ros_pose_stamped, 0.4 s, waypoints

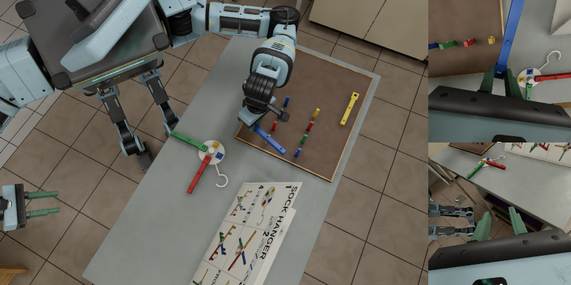R 458 -314 171, 11 81 -58, 99 -13 0, 37. L 479 320 125, 3 -1 -100, 30 -95 2, 21. Base. Camera 846 37 1058, -36 14 -92, 43 90 -4
right_pose: {position: {x: 0.4577, y: -0.3141, z: 0.1713}, orientation: {x: -0.669, y: -0.585, z: -0.346, w: 0.301}}
right_gripper: {position: 0.0371}
left_pose: {position: {x: 0.4787, y: 0.3197, z: 0.1246}, orientation: {x: 0.988, y: 0.152, z: 0.014, w: 0.009}}
left_gripper: {position: 0.0214}
base: {forward: 0.0000, left: 0.0000, turn_left: 0.000}

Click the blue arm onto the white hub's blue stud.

right_pose: {position: {x: 0.4578, y: -0.3143, z: 0.1711}, orientation: {x: -0.669, y: -0.585, z: -0.346, w: 0.301}}
left_pose: {position: {x: 0.4833, y: 0.2087, z: 0.0880}, orientation: {x: 0.956, y: 0.295, z: 0.011, w: 0.010}}
left_gripper: {position: 0.0003}
base: {forward: -0.0001, left: 0.0001, turn_left: 0.000}
